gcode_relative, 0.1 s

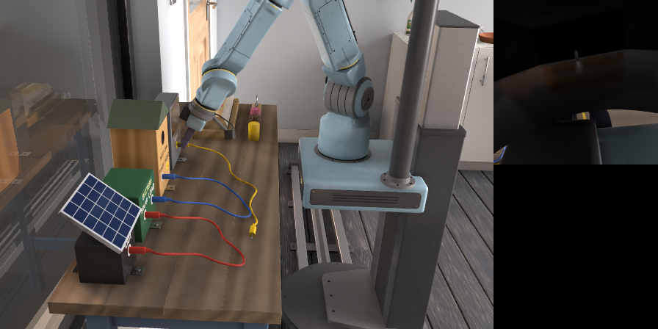R 495 189 54, 47 0 -88, 1 -100 0, 11. Base. Camera 286 1371 553, 4 -90 -43, -100 -5 2

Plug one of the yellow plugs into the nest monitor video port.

G91 G1 X1.1 Y0.1 Z0.0 A0.0 B0.0 C0.0 S0.0
